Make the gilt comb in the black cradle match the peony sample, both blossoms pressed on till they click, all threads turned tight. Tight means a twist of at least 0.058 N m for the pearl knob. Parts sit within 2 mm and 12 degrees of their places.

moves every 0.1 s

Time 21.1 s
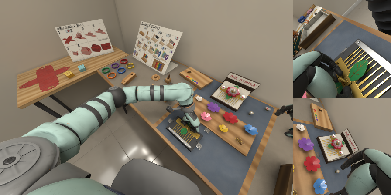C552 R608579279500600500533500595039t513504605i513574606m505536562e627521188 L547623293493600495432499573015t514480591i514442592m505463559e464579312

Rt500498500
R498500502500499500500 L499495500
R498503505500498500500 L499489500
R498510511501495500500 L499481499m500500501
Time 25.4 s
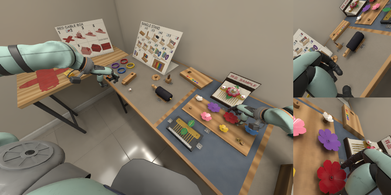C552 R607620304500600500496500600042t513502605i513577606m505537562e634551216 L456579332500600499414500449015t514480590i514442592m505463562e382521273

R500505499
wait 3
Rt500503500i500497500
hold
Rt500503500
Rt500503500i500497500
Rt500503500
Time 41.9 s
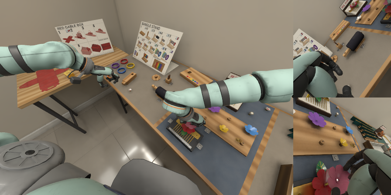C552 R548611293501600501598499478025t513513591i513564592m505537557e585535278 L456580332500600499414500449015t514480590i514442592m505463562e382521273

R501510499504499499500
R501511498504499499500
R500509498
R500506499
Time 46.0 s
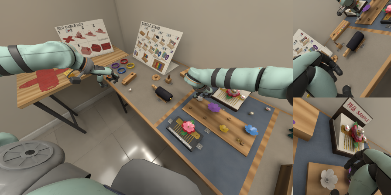C552 R576616335501600500600499503030t513510591i513569592m505537563e588540277 L456579332500600500414500449015t514480590i514442592m505463562e382521273

R500499499
hold
hold
hold
R500502499t501505500i501495500
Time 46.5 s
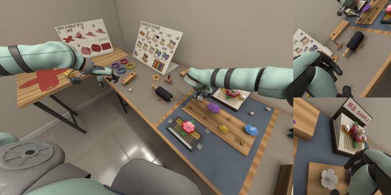C552 R576617335501600500600499503030t513510591i513569592m505537563e588540277 L456580332500600499414500449015t514480590i514442592m505463562e382521273

R500505499
R500508499t500505500
R500509499t500502499i500498499m500500499
R501508499t500506499i501493498m500500498
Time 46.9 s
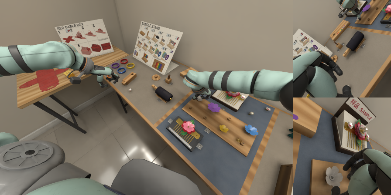C552 R576620335501600500600499503023t513515591i514564592m505537563e587542277 L456580332500600499414500449015t514480590i514442592m505463562e382521273

R501505499t500501500i500499500m499500500
Rt500503500i501494499m500500499
Rt500498500i499503501m500500501
Rt500498500
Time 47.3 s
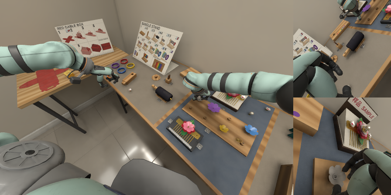C552 R576622335501600500600499503018t513518590i514559591m505537562e587544278 L456580332500600499414500449015t514480590i514442592m505463562e382521273

hold
Rt500502500i500497500
Rt501504500i501495500
Rt501505500
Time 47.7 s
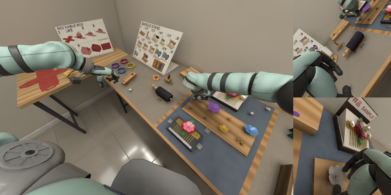C552 R576622335501600500600499503017t514518590i514559591m505537562e587544278 L456580332500600499414500449015t514480590i514442592m505463562e382521273

Ri501495500
Ri500495500
Rt500499500i500498500
Ri500498499m500500498
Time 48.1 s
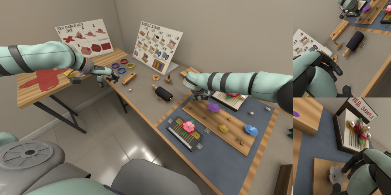C552 R576622335501600500600499503016t514519591i514557592m505537562e587544278 L456580332500600499414500449015t514480590i514442592m505463562e382521273

Rt499500499m500500497
R500499499t500503499i501497499
Rm500500497
hold
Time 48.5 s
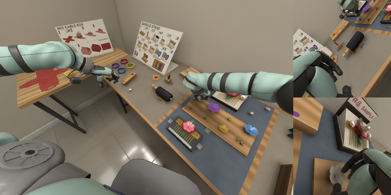C552 R576622335501600500600499503015t514520590i514558592m505537559e587544278 L456580332500600499414500449015t514480590i514442592m505463562e382521273

R500498499
R501493499
R501486499i500496498
R500478499
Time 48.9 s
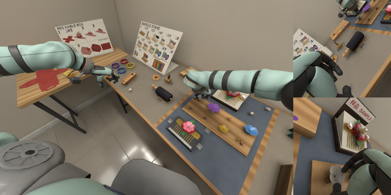C552 R576618335501600500600499503015t514520590i514558592m505537558e587542277 L456580332500600499414500449015t514480590i514442592m505463562e382521273

R500472498
R497470493
R493472486499498500500
R485482473498497500500
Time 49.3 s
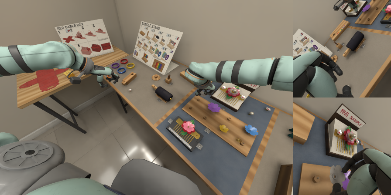C552 R573607331501600500600499505015t514520591i514558592m505537558e589532275 L456580332500600499414500449015t514480590i514442592m505463562e382521273

R477493462498496500500
R474498457497495500500
R474499456497495500500e502496498
R473499455497495500500
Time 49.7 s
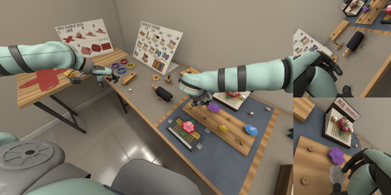C552 R562606313501600497599499512015t514520591i514558592m505537558e591527274 L456580332500600499414500449015t514480590i514442592m505463562e382521273

R473500456497495500500
R474500457497495500500
R476500460497495500500
R481505468497496500500
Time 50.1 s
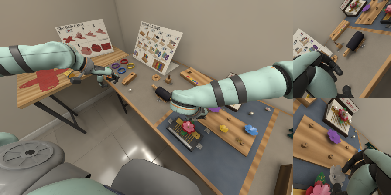C552 R551607296502600494598499520015t514520591i514558592m505537558e588526275 L456580332500600499414500449015t514480590i514442592m505463562e382521273

R486511477
R493512487498499501500
R498509495
R500505498
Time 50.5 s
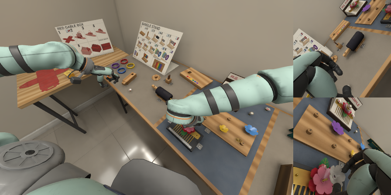C552 R548611291502600491598500522015t514520591i514558592m505537558e586530277 L456580332500600499414500449015t514480590i514442592m505463562e382521273

hold
hold
hold
hold
R500502499499498498500
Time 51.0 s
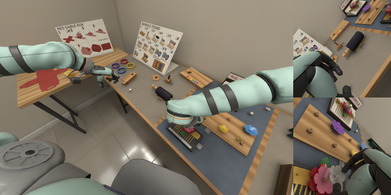C552 R548612291502600491598500522015t514520591i514558592m505537558e585530277 L456580332500600499414500449015t514480590i514442592m505463562e382521273

R500506499498496496500
R501507499498496496500e492507504
R501507499499498497500
R501507499499499499500
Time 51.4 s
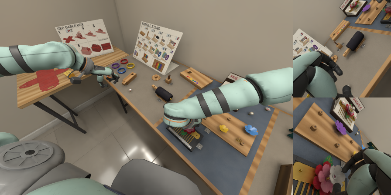C552 R548616291508599489596495526015t514520591i514558592m505537558e582532278 L456580332500600499414500449015t514480590i514442592m505463562e382521273

R500506499
R500505498
R501505498
R501503499
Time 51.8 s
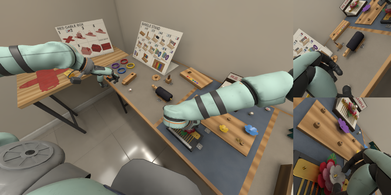C552 R548618291508599488596496527015t514520591i514558592m505537558e582534279 L456580332500600499414500449015t514480590i514442592m505463562e382521273

hold
hold
Rt499501500i501497499
Ri500499500
Rt500499500i500501500
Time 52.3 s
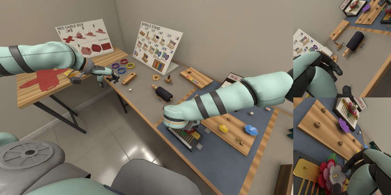C552 R548619291508599488596496527015t514520591i514558592m505537558e582535279 L456580332500600499414500449015t514480590i514442592m505463562e382521273

Rt500498500
Rt500497500i499503500
Ri499504500m500500502
Rm500500503
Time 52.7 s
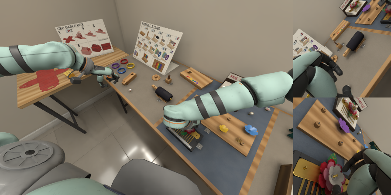C552 R548619291508599488596496527019t514517591i514561592m505537559e582535279 L456580332500600499414500449015t514480590i514442592m505463562e382521273

Rm500500503
R500497499m500500503
R500492499
R501486499
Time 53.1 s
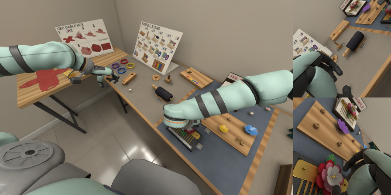C552 R548616291508599488596496527020t514517591i513562592m505537562e582534279 L456580332500600499414500449015t514480590i514442592m505463562e382521273

R501478499500501500500
R503473498500504499500
R509477497501513497500
R515485496501523496500
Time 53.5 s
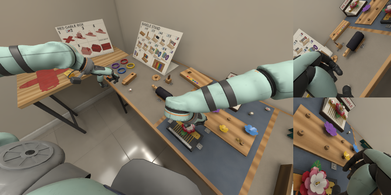C552 R551607290509599488599493513020t514517591i513562592m505537562e583527277 L456580332500600500414500449015t514480590i514442592m505463562e382521273

R519493496500528495500
R520497495500530495500e511510498
R520499495501530494500e512512498
R519499495501529494500e510511498
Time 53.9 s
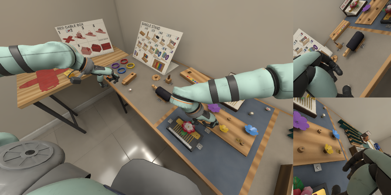C552 R558606289510598485596486474020t514517591i513562592m505537562e588529275 L456580332500600499414500449015t514480590i514442592m505463562e382521273

R519499495501529493500e513509496
R519499494502529493500
R520499495502529493500
R520499495502529493500
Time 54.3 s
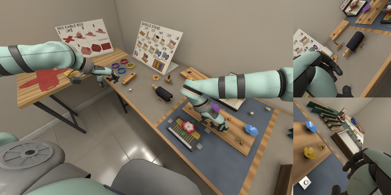C552 R568606287513597481569478431020t514517591i513562592m505537562e594533273 L456580332500600499414500449015t514480590i514442592m505463562e382521273

R519499495502530493500
R519499495502529493500
R520499495502529492500
R519499495502529492500
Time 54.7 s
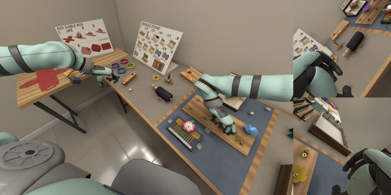C552 R576606285515596478529475408020t514517591i513562592m505537562e602537268 L456580332500600499414500449015t514480590i514442592m505463562e382521273

R519499495503528492500e521515485
R520499495503528492500
R520499495503529492500
R519499494503529491500
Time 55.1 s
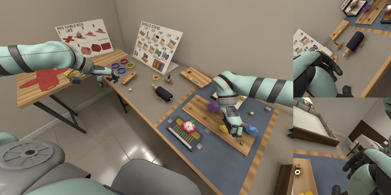C552 R583606283516596476489477403020t514517591i513562592m505537562e612543261 L455579332500600499414500449015t514480590i514442592m505463562e382521273

R519500494503528491500
R519500495503528491500
R519499495504528491500
R519500495504528490500
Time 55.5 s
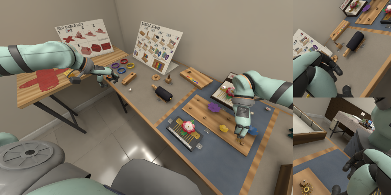C552 R593606281519594472442488420020t514517591i513562592m505537562e620548251 L455579332500600499414500449015t514480590i514442592m505463562e382521273

R519504495504528490500
R518509495504527491500
R513516496503520493500
R508522497502511496500
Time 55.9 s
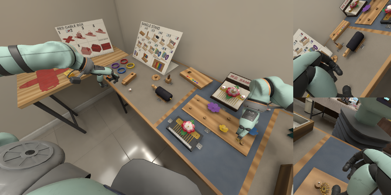C552 R599612280520593470417500444020t514517591i513562592m505537562e626554241 L455579332500600500414500449015t514480590i514442592m505463562e382521273

R503519498501505498500
R500511499
R499504499
R500500499
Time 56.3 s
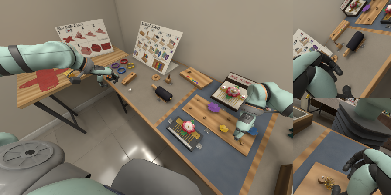C552 R600617280520593470416501446020t514517591i513562592m505537562e626558240 L455579332500600500414500449015t514480590i514442592m505463562e382521273

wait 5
R499499499
hold
hold
R501503498t500501499i500499499
R502509496t500501500
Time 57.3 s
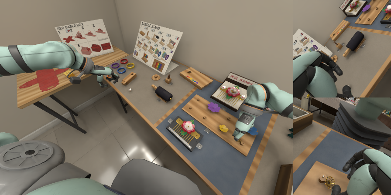C552 R600618280520593470416501446020t514517590i514562592m505537562e626558240 L455579332500600499414500449015t514480590i514442592m505463562e382521273

R502513495i500499500
R503515494500501501500t500501500i500499500
R503512495
R502508496
